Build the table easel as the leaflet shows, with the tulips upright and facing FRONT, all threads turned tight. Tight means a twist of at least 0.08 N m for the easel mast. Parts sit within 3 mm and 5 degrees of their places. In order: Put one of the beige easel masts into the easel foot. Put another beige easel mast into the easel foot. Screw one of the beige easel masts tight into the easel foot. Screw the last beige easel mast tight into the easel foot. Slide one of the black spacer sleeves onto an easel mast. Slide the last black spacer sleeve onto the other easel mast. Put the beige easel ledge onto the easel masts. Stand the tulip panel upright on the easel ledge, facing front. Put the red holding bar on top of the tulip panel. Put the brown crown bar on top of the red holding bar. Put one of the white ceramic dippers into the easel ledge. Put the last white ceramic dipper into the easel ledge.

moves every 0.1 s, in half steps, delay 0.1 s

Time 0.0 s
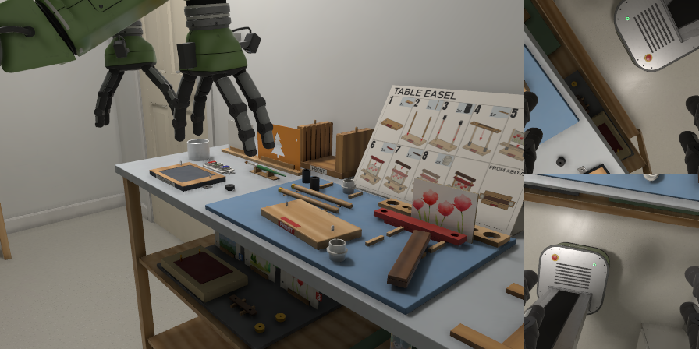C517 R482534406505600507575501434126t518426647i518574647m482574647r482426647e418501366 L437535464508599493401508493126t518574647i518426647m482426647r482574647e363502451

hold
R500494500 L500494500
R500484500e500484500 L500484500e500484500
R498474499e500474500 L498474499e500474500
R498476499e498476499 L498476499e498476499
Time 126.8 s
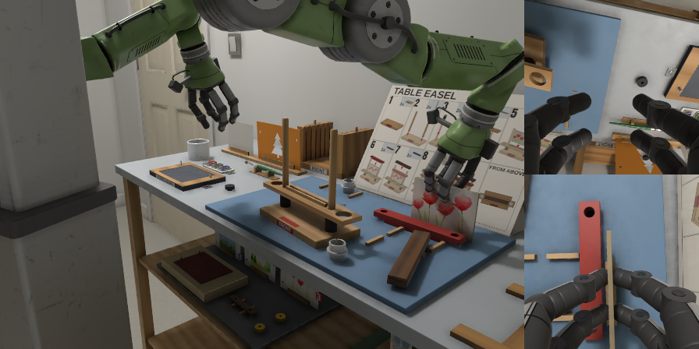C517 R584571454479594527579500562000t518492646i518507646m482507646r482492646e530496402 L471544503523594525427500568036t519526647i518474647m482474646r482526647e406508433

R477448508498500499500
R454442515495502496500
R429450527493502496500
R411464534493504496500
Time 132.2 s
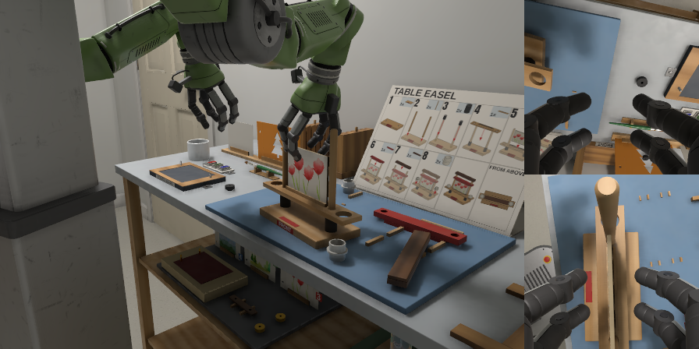C517 R518550466483594529586500551041t518471647i518529647m482529647r482471647e490494381 L471544503523594525427500568036t519526647i518474647m482474646r482526647e407508433

R537454522494498498500
R564474536488494498500
R584492546484494497500
R594510543483494495500
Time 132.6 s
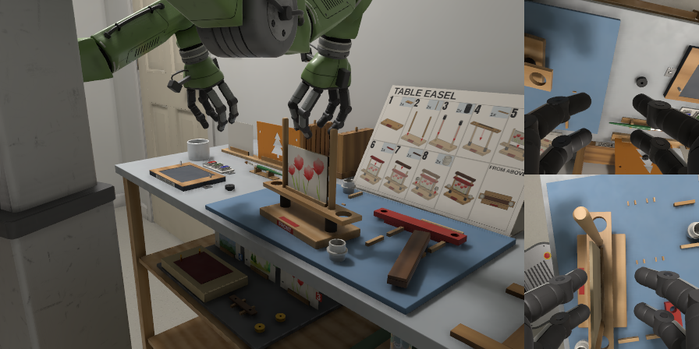C517 R528542471483596523585502553041t518471647i518529647m482529647r482471647e499492396 L471544503524594525427500568036t519526647i518474647m482474646r482526647e407508433

R594528528483492495500
R588546505483492495500
R579562482483492493500
R568574468485492494500
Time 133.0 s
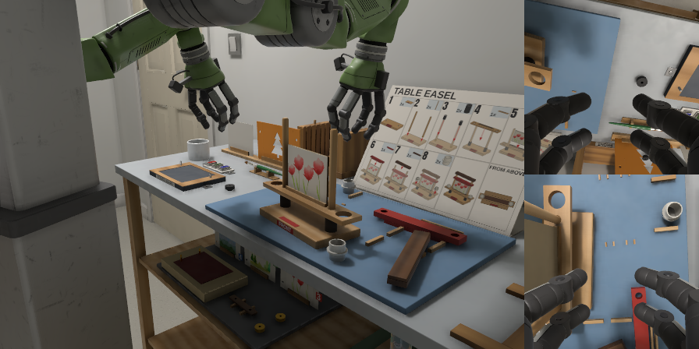C517 R548550475485598509582508557041t518471647i518529647m482529647r482471647e512492409 L471544503523594525427500568036t519526647i518474647m482474646r482526647e406508433

R560580459485492494500
R556582458485494494500
R556580458485494495500
R545574468489494497500
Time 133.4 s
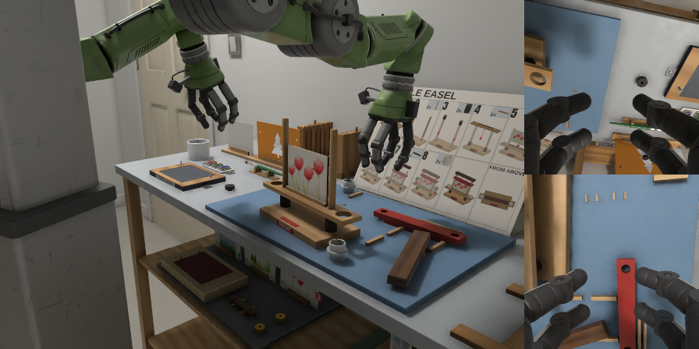C517 R562566467487599496579512560041t518471647i518529647m482529647r482471647e519496413 L471544503523594525427500568036t519526647i518474647m482474646r482526647e406508433

R525564480493496496500
R508546488
R500526494
R499512498
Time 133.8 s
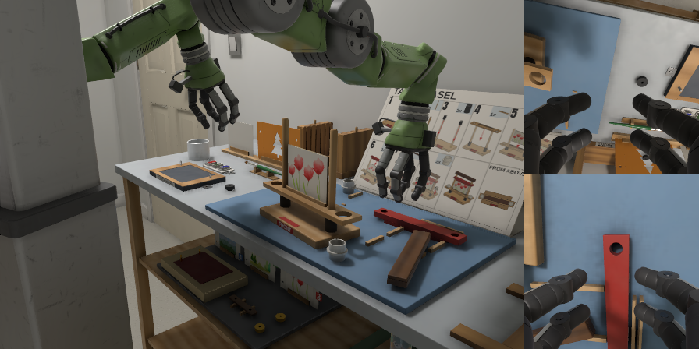C517 R567578463488599491578515561041t518471647i518529647m482529647r482471647e522499415 L471544503523594525427500568036t519526647i518474647m482474646r482526647e406508433

hold
hold
hold
hold
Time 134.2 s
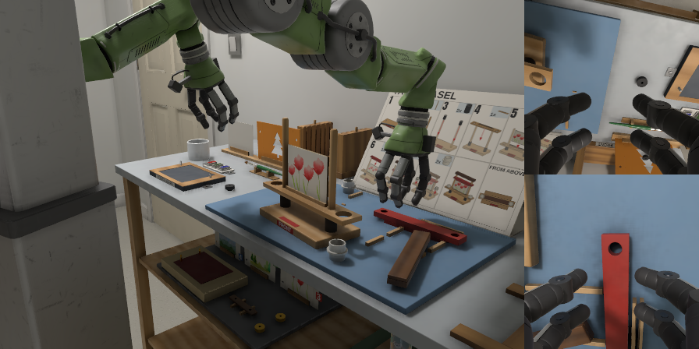C517 R567579463489599491578514561041t518471647i518529647m482529647r482471647e522499415 L471544503523594525427500568036t519526647i518474647m482474646r482526647e406508433

R496516499e503492505 Le498488499
R496534499e506500508 Le498486499
R498540499
R498538499
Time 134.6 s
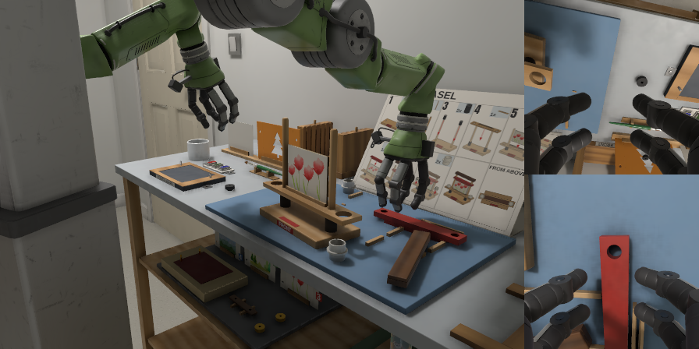C517 R567584463489599491578514561041t518471647i518529647m482529647r482471647e523500416 L471544503523594525427500568036t519526647i518474647m482474646r482526647e406506433

R498526499
R499516498
R499506498
hold
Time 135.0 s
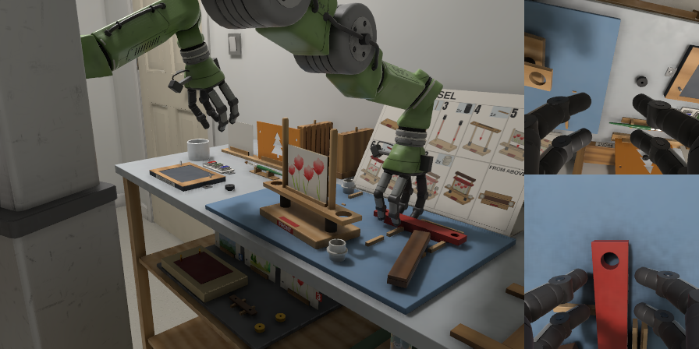C517 R567589463489599491578514561041t518471647i518529647m482529647r482471647e524501416 L471544503523594525427500568036t519526647i518474647m482474646r482526647e406506433

hold
hold
Rt500503500i500497500m500497500r500503500 Lt500502500i500498500m500498500r500502500
Rt500505500i500495500m500495500r500507500
Rt500505500i500495500m500495500r500505500
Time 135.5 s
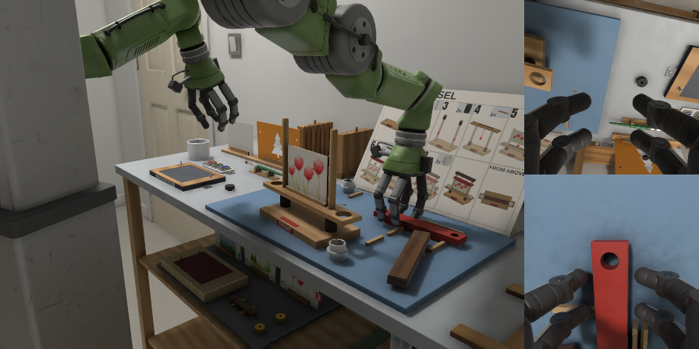C517 R567589463489599491578514561037t518474647i518527647m482527647r482472647e523501416 L471544503523594525427500568038t519527647i518473647m482473646r482527647e406506433

Rt500505500i500495500m500495500r500505500
R500500500t500505500i500495500m500495500r500505500
Rt500504500i500495500m500495500r500505500
Rt500500499i500499500r500506500
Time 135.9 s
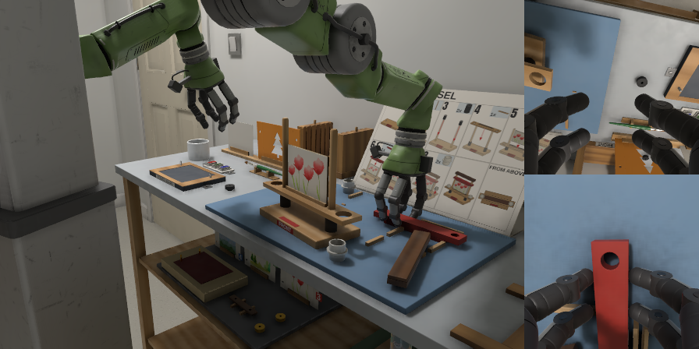C517 R567589463489599491578514561028t518478647i518522647m482523647r482475647e524501417 L471544503523594525427500568040t519528647i518472647m482472646r482528647e406506433

Rt500500499m500500499r500506500
Rt500508498i500490497m500491497r500510497
Rt500515495i500480493m500482493r500519493
R500498500t500519493i500474489m500475490r500524490
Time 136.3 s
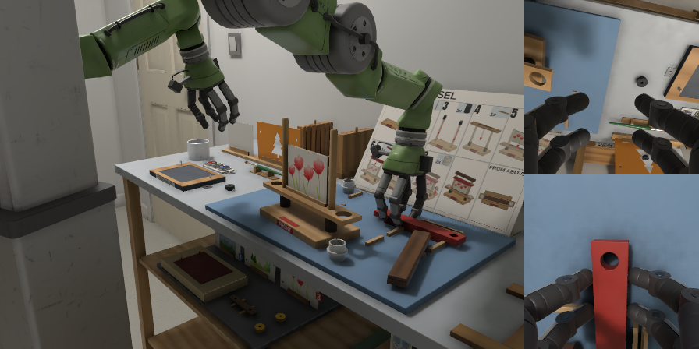C517 R567589463489599491578514561026t518479646i518521647m482520646r482478647e524501417 L471544503523594525427500568040t519528647i518472647m482472646r482528647e406506433

R498482499t500517494i500476490m500477491r500521492 L505502497493494496500
R498462499502496499500t500515495i500478491m500479492r500519493 L510504495484488491500
R492438498504480499500t500514495i500479492m500481493r500517494 L517506493474482488500
R483424495506460502500t500513495i500480492m500482493r500516494 L521510492465478485500
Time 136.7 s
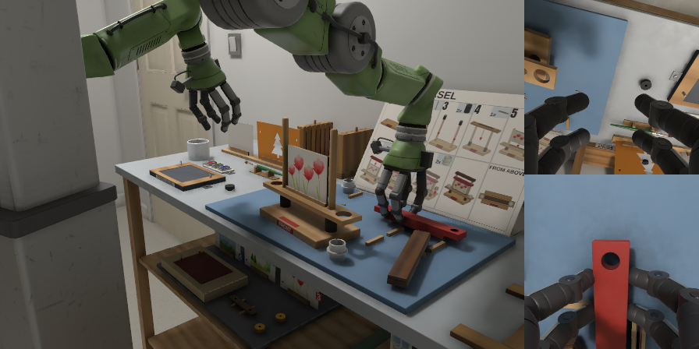C517 R567584463490599492576513564024t519480646i518520647m482519646r482479646e521500414 L473545502526595518423509563040t519528647i518472647m482472646r482528647e408505435

R475424493506442500500t500513496i500481493m500483494r500515495 L524510490461474484500
R473428492508426500500 L526512491460474486500
R471432491508420500500t500512496i500482493m500484494 L526512491458474487500
R471434493508418500500r500514495 L526512491457474489500
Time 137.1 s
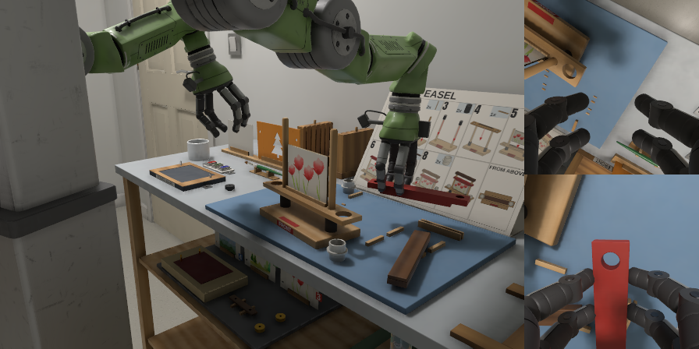C517 R562566462494600495533507594025t519480646i518520647m482520646r482479646e514498408 L480548500535593493414535537040t519528647i518472647m482472646r482528647e413502442

R471434493506418500500i500483494m500485495 L526514491456474493500
R471434493506420500500t500511496r500513496 L526514491456476495500
R471434493504418499500 L528512492457476498500
R471434491504418499500i500484494 L528512492456476500500
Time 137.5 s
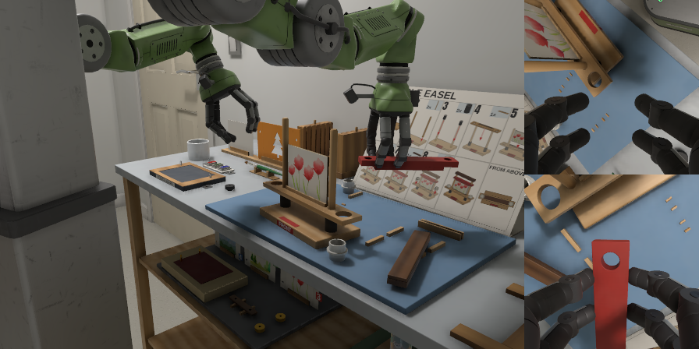C517 R556554461497600497481502598025t519480646i518520647m482520646r482478646e508497403 L485551498541587473412545511040t519528647i518472647m482472646r482528647e418499451

R471432491505418497500m500486495 L526514491456478501500
R469434491503418497500r500513496 L526514489456480501500
R467436492501418496500 L526514489455480503500
R465442492501418496500 L528514492454482507500
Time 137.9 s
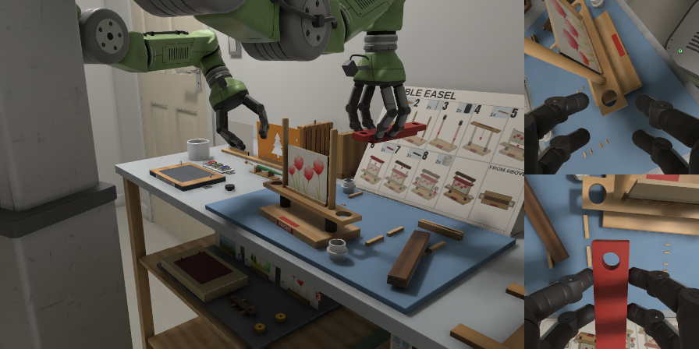C517 R550540459501600500428501570025t519480646i518521647m482520646r482478646e503494399 L492554495546575453411542481040t519528647i518472647m482472646r482528647e423496461

R459452490499418496500 L528514492453484509500
R453462488500418494500 L528514490453484511500
R445474488500418494500 L526516489454486513500
R438484486500420494500 L529516486456490514500
